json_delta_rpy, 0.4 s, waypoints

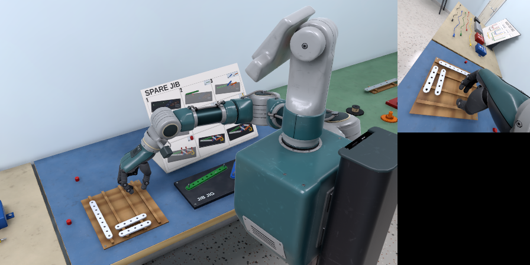R 503 121 889, 0 -1 -100, 44 90 -1, 22, tips 15 28 124, 24 65 125, 6 65 125, -10 40 66, -22 39 60. Base. Camera -286 535 1615, 65 -54 -53, -65 -76 -2

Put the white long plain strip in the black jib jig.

{"arm": {"position": {"x": 24.9, "y": 109.3, "z": -10.8}, "rotation": {"roll": 0.3, "pitch": 0.0, "yaw": 14.5}, "thumb": {"thumb_x": 0.1, "thumb_y": -0.2, "thumb_z": 0.0}, "index": {"index_x": 0.0, "index_y": -0.7, "index_z": 0.0}, "ring": {"ring_x": -0.1, "ring_y": 0.0, "ring_z": 0.1}, "little": {"little_x": 0.2, "little_y": 0.0, "little_z": 0.1}}, "base": {"forward": 0.1, "left": -0.1, "turn_left": 0.0}}
